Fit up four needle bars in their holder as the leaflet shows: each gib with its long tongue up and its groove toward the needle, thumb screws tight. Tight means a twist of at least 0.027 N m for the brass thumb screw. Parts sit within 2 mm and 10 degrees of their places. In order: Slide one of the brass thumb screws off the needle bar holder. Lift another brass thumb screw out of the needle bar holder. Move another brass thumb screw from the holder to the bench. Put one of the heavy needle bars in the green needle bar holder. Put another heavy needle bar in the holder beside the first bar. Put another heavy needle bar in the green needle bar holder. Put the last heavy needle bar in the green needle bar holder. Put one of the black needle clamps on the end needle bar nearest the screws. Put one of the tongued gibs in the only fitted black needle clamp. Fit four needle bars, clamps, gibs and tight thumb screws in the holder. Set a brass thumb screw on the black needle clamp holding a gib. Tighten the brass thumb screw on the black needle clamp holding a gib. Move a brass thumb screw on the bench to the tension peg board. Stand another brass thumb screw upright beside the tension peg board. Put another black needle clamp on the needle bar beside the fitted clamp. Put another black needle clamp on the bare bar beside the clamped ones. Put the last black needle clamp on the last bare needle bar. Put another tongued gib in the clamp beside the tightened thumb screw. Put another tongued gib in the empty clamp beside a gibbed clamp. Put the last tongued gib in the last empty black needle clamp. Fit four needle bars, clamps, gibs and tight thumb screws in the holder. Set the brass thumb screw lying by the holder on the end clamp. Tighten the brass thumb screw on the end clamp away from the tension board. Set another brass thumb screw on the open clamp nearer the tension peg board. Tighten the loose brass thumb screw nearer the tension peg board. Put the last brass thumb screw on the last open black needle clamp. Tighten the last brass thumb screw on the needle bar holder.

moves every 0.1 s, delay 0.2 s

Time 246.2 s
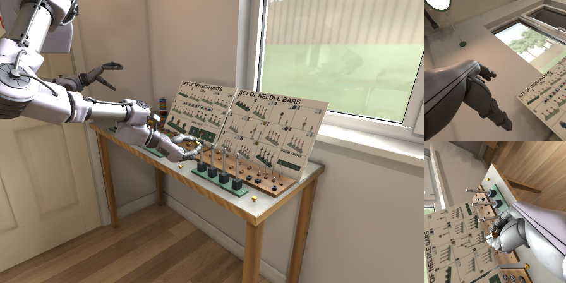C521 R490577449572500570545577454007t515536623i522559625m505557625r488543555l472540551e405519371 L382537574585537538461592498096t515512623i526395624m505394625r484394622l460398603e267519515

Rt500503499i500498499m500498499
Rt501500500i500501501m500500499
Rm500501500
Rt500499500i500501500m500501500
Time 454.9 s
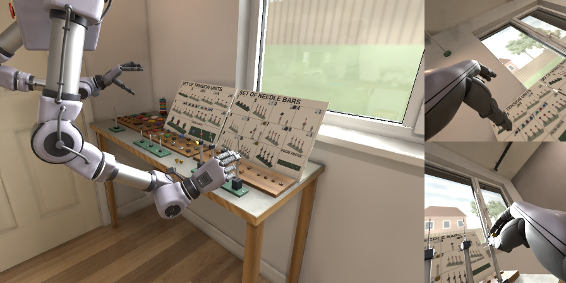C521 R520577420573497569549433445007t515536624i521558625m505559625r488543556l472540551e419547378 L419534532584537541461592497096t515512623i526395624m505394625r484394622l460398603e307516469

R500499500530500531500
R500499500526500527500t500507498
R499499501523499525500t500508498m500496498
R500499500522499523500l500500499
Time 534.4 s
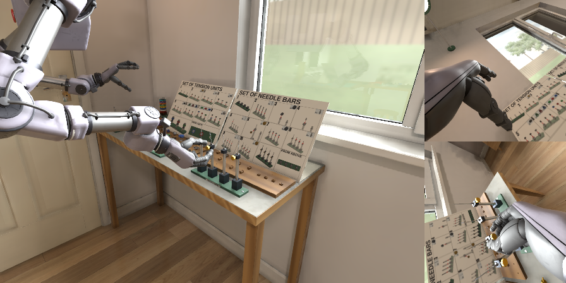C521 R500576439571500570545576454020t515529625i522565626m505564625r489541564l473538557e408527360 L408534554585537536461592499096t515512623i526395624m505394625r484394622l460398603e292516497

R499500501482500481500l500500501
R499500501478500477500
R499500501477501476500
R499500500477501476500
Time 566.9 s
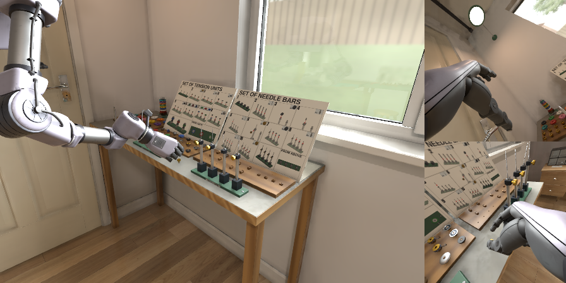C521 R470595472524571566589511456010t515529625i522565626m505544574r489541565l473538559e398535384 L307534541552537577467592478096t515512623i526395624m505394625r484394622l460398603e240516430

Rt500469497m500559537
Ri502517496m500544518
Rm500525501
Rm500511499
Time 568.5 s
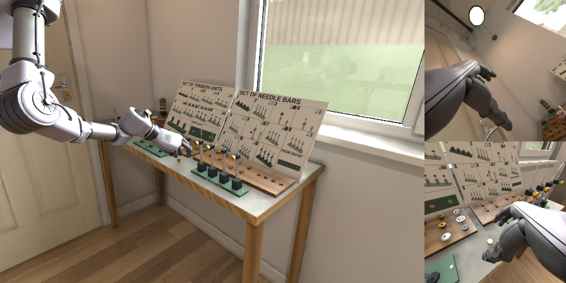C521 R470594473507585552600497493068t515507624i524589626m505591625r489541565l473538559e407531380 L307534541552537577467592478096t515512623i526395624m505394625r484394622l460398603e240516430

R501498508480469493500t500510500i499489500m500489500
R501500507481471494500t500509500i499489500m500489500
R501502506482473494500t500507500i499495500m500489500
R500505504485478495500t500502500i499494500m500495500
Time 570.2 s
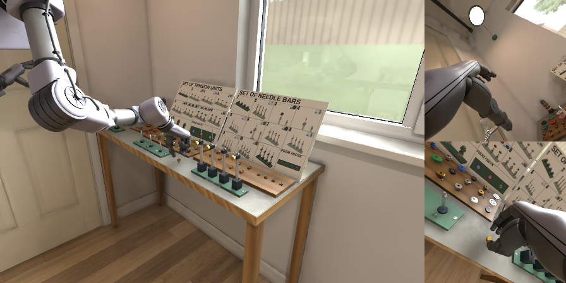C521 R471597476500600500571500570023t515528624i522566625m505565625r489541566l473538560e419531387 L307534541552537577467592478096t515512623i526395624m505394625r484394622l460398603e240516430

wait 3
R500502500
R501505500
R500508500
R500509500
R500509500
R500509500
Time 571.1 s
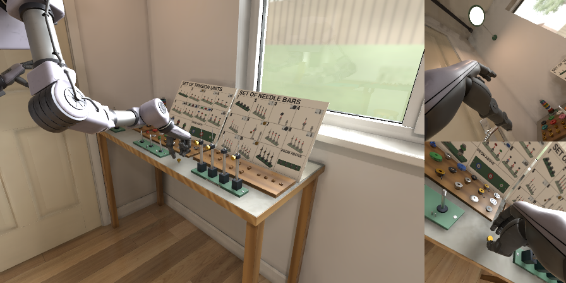C521 R471599476500600500571500570023t515528624i522566625m505565625r489541566l473538560e418532387 L307534541552537577467592478096t515512623i526395624m505394625r484394622l460398603e240516430

R500507500
R500505500
hold
hold
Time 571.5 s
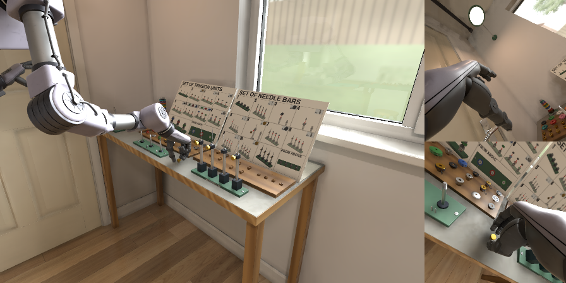C521 R471603476500600500571500570023t515528624i522566625m505565625r489541566l473538560e416534389 L307534541552537577467592478096t515512623i526395624m505394625r484394622l460398603e240516430

hold
Rt500502500i500497500m500497500
Rt500504500i500496500m500496500
Ri500496500m500495500
Rt500503500i500496500m500495500
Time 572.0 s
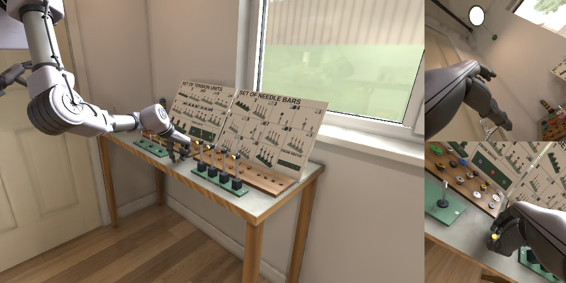C521 R471603476500600500571500570022t515528624i522565625m505565625r489541566l473538560e416534389 L307534541552537577467592478096t515512623i526395624m505394625r484394622l460398603e240516430

Rt500503500i500496500
hold
Rt500503500
Rt500501500r500500499
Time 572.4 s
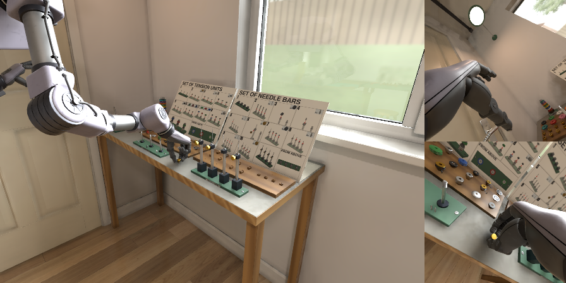C521 R471603476500600500571500570012t515532624i522560625m505559625r489541566l473538560e416534389 L307534541552537577467592478096t515512623i526395624m505394625r484394622l460398603e240516430

Rt500505498i500497499m500496498r500500497l500500498
Rt501508498i500496499m500495498
Rr500500497l500500497
Rt500508498i500496499m500495498r500500497
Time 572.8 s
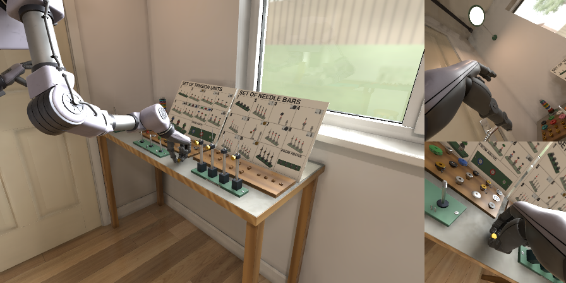C521 R471603476500600500571500570010t515534624i521558625m505559625r489541565l473538559e416534389 L307534541552537577467592478096t515512623i526395624m505394625r484394622l460398603e240516430

Ri500495498m500494498l500500498
Rr500500497l500500498
Rl500500498
R500499500i500497499m500495498r500501497l500500498
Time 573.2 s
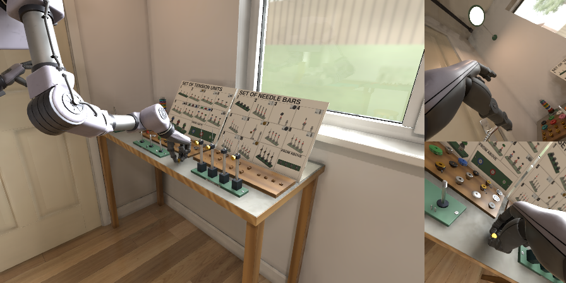C521 R471603476500600500571500570008t515535624i521557625m505558625r489541561l473538556e416534389 L307534541552537577467592478096t515512623i526395624m505394625r484394622l460398603e240516430

R500495500
R500490500r500501497l500501498
R500486500
R498484501499493497500
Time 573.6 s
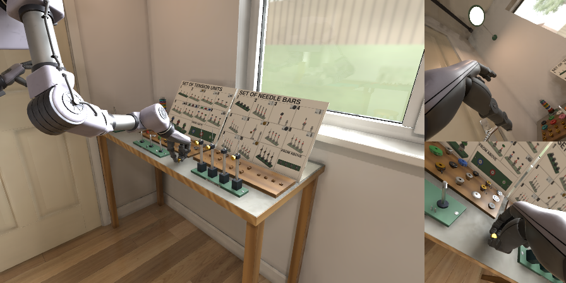C521 R471603476500600500571500570007t515534624i521557625m505557625r488541558l473538554e416534389 L307534541552537577467592478096t515512623i526395624m505394625r484394622l460398603e240516430

R496484503497481492500r500501499l500501498
R492487504496469486500
R489490505496460481500m500496498l500501499
R486493503497458478500
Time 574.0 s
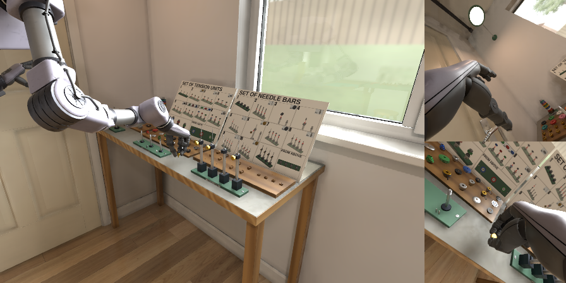C521 R470596477505600498562498578007t515534624i521557625m505557625r488542556l473539552e420530386 L307534541552537577467592478096t515512623i526395624m505394625r484394622l460398603e240516430

R487495500499463478500l500501500
R487495498501467479500
R488495496503471479500
R489494495505473479500
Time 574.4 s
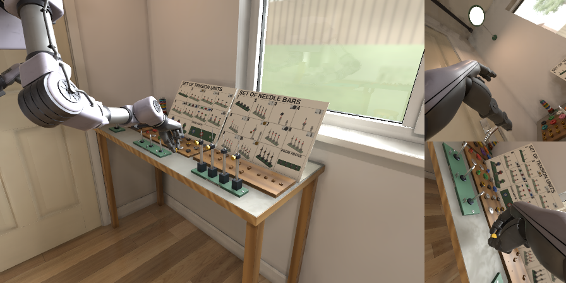C521 R466593478535594504509492599008t515535624i521557625m505557625r488543556l472540551e419526380 L307534541552537577467592478096t515512623i526395624m505394625r484394622l460398603e240516430

R488493494506473478500
R488492495507473478500
R487491496509472477500
R485491496509471478500
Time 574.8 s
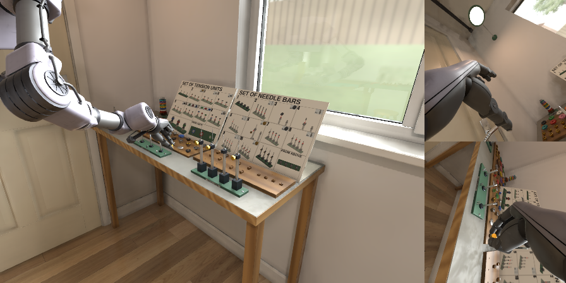C521 R462589477556578528466491594008t515535624i521557625m505557625r488543556l472540551e417521374 L307534541552537577467592478096t515512623i526395624m505394625r484394622l460398603e240516430

R484492495508471479500
R483493494507471479500
R483494494507472478500
R484495494506472477500
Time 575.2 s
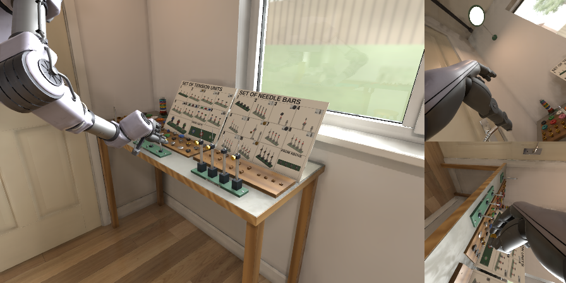C521 R456585477560553560429500571008t515535624i521557625m505557625r488543556l472540551e418515369 L307534541552537577467592478096t515512623i526395624m505394625r484394622l460398603e240516430

R485496493505472476500
R486495493505474475500
R488495494506476474500
R489495495506479475500
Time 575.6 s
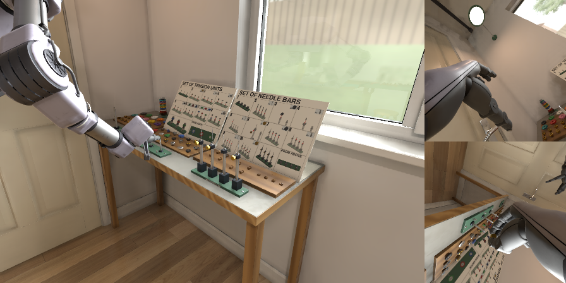C521 R448581475544529585410523538008t515535624i521557625m505557625r488543556l472540551e422511368 L307534541552537577467592478096t515512623i526395624m505394625r484394622l460398603e240516430

R491494496506482478500
R493495498505486481500
R495496499504490486500
R497498499503494491500
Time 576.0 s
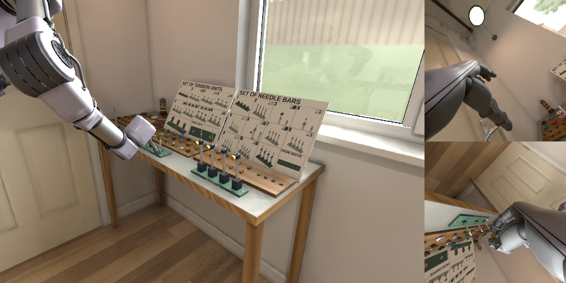C521 R442578474522510597416553514008t515535624i521557625m505557625r488543556l472540551e426508368 L307534541552537577467592478096t515512623i526395624m505394625r484394622l460398603e240516430

R499499499502497496500
hold
hold
hold
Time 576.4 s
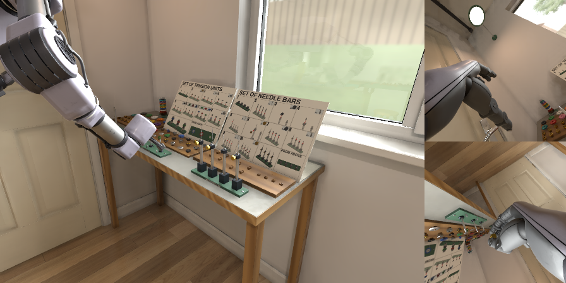C521 R440577473513503599424564508008t515535624i521557625m505557625r488543556l472540551e427506368 L307534541552537577467592478096t515512623i526395624m505394625r484394622l460398603e240516430

B503497494
B509492482
B517485468
R502499501 B523479455
B528474445
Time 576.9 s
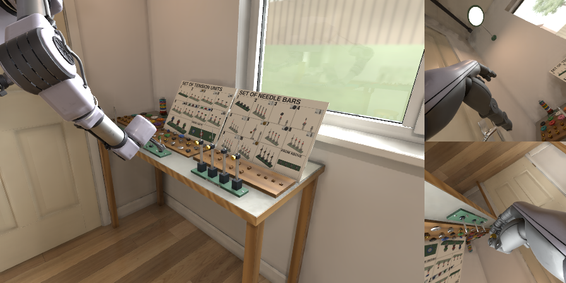C521 R442577472515503599424564510008t515535624i521557625m505557625r488543556l472540551e427506367 L310534542553537576467592478096t515512623i526395624m505394625r484394622l460398603e242516432

B533469435
B536466429
B537463424
B538462421
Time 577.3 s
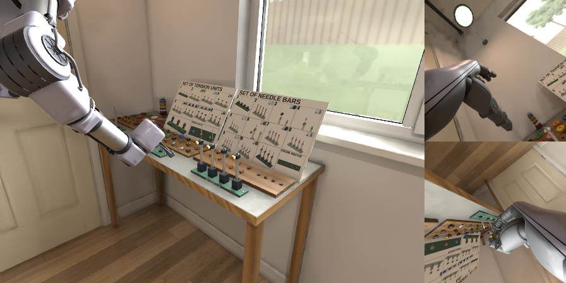C521 R459577460530503595426564521008t515535624i521557625m505557625r488543556l472540551e428506359 L339534550564537567464592484096t515512623i526395624m505394625r484394622l460398603e255516452

B537463424
B536465427
B534468432
B530472439
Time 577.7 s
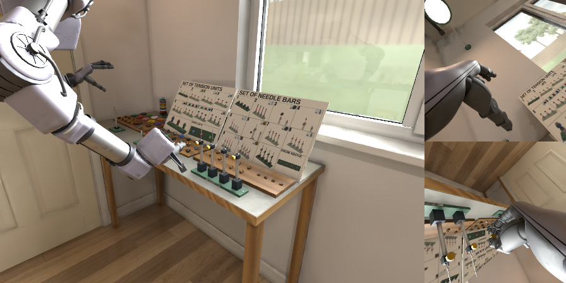C521 R480577439550503586433564537008t515535624i521557625m505557625r488543556l472540551e427506347 L383534553578537551461592492096t515512623i526395624m505394625r484394622l460398603e279516477

B524477451
B519482462
B513488474
hold
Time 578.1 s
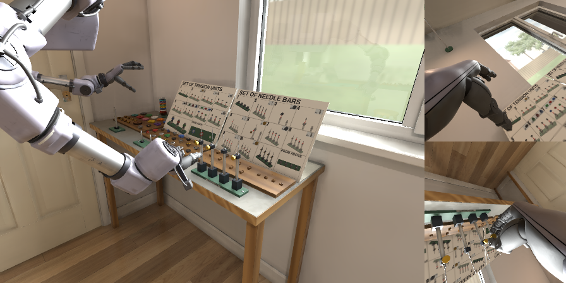C521 R493577419565503576440564548008t515535624i521557625m505557625r488543556l472540551e424506338 L418534549586537536461592499096t515512623i526395624m505394625r484394622l460398603e302516492

hold
hold
hold
hold
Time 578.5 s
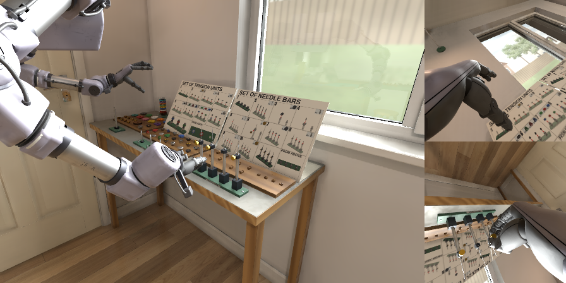C521 R495577414568503573443564551008t515535624i521557625m505557625r488543556l472540551e423506336 L426534546587537532461592501096t515512623i526395624m505394625r484394622l460398603e308516495

hold
hold
R505500505497500497500
R510500511493500493500
